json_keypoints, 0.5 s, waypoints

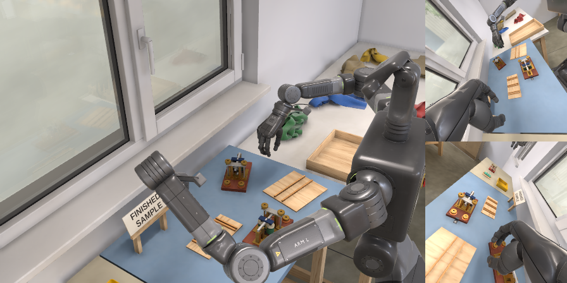R 431 -202 179, -1 0 -100, 33 94 0, 30, tips 15 24 124, 23 69 126, 7 70 125, -10 40 66, -21 40 59. L 449 379 344, 0 -1 -100, -26 97 -1, 17, tips 15 -24 124, 15 -69 126, 7 -43 74, -10 -40 66, -21 -40 59. Base. Camera -118 1156 1167, 43 -72 -54, -87 -49 -4
{"right": {"points": [431.4, -201.8, 298.6, 422.2, -225.0, 178.6, 438.9, -178.1, 178.6], "thumb": [15.0, 24.3, 124.1], "index": [23.3, 68.8, 125.7], "middle": [6.6, 69.5, 124.8], "ring": [-9.8, 40.5, 66.1], "little": [-21.0, 39.6, 59.4]}, "left": {"points": [448.8, 379.5, 464.0, 444.3, 396.5, 343.8, 453.7, 361.1, 344.1], "thumb": [15.3, -24.3, 124.4], "index": [15.2, -68.7, 125.7], "middle": [6.5, -43.1, 74.1], "ring": [-9.7, -40.1, 65.8], "little": [-21.0, -39.5, 59.0]}, "base": [0.0, 0.0, 0.000]}

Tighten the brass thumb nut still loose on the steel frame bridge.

{"right": {"points": [450.6, -259.4, 310.6, 442.9, -284.0, 190.7, 455.9, -235.5, 190.4], "thumb": [14.4, 23.7, 124.1], "index": [23.3, 68.8, 125.6], "middle": [6.6, 69.4, 124.8], "little": [-20.8, 39.6, 59.6]}, "left": {"points": [448.4, 379.8, 463.9, 444.3, 396.8, 343.8, 453.5, 361.0, 344.1], "thumb": [15.4, -24.1, 124.4], "index": [15.2, -68.4, 125.6], "middle": [6.5, -43.3, 73.5], "ring": [-9.8, -40.3, 65.4], "little": [-20.7, -39.5, 59.1]}, "base": [0.0, 0.2, 0.001]}
